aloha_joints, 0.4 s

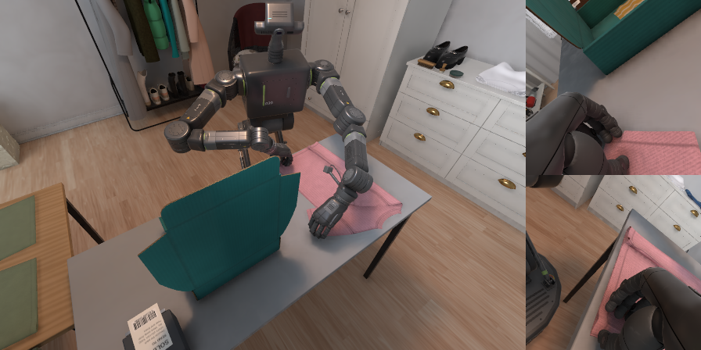R joints 82 45 -85 123 100 -59 -37, 323 -53 16, -4 2 -100, -31 95 3, 22, tips 15 29 125, 21 66 125, 4 66 125, -13 66 121, -28 68 109. L joints 88 2 -72 28 99 -62 -50, 683 -12 16, -2 -5 -100, -38 92 -4, 23, tips 15 -28 124, 21 -65 125, 4 -66 125, -13 -66 122, -27 -67 109. Torso joints 189. Base. Camera 1125 -310 782, -69 16 -71, 24 97 -1
[1.529, 0.027, -1.250, 0.497, 1.731, -1.077, -0.866, 0.24, 0.015, -0.028, 0.124, 0.021, -0.065, 0.125, 0.004, -0.066, 0.125, -0.013, -0.066, 0.122, -0.027, -0.067, 0.109, 1.425, 0.785, -1.479, 2.141, 1.742, -1.032, -0.648, 0.23, 0.015, 0.029, 0.125, 0.021, 0.066, 0.125, 0.004, 0.066, 0.125, -0.013, 0.066, 0.121, -0.028, 0.068, 0.109, 0.189, 0.000, 0.000, 0.000]

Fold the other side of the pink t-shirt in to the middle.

[1.526, 0.024, -1.248, 0.492, 1.732, -1.075, -0.871, 0.11, 0.015, -0.034, 0.124, 0.021, -0.057, 0.126, 0.004, -0.059, 0.125, -0.013, -0.058, 0.122, -0.027, -0.061, 0.109, 1.420, 0.786, -1.480, 2.138, 1.744, -1.028, -0.655, 0.10, 0.015, 0.036, 0.124, 0.021, 0.060, 0.125, 0.004, 0.058, 0.125, -0.013, 0.059, 0.121, -0.028, 0.060, 0.109, 0.188, 0.000, 0.000, 0.000]
